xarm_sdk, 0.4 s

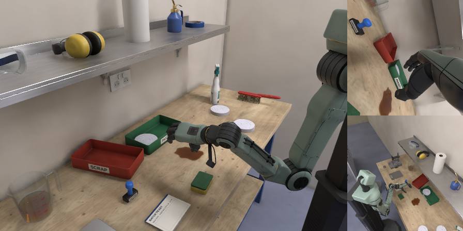R 269 465 154, 64 -1 -77, 41 84 34, 79, tips 19 7 148, 28 105 150, 5 105 150, -16 106 145. Camera -588 652 742, 87 -15 -46, -17 -98 0
arm.set_servo_cartesian([269.1, 465.4, 154.2, 156.1, 33.2, 140.3])
arm.set_gripper_position(582)
arm.move_thumb(19.3, 7.4, 148.4)
arm.move_index(27.6, 105.4, 150.3)
arm.move_middle(5.3, 105.2, 149.8)
arm.move_ring(-16.1, 105.6, 145.2)

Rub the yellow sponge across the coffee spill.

arm.set_servo_cartesian([185.1, 430.9, 123.0, 169.3, 37.6, 146.4])
arm.set_gripper_position(585)
arm.move_thumb(19.5, 6.9, 148.1)
arm.move_index(27.7, 105.5, 150.3)
arm.move_middle(5.3, 105.6, 149.9)
arm.move_ring(-16.1, 105.4, 145.2)
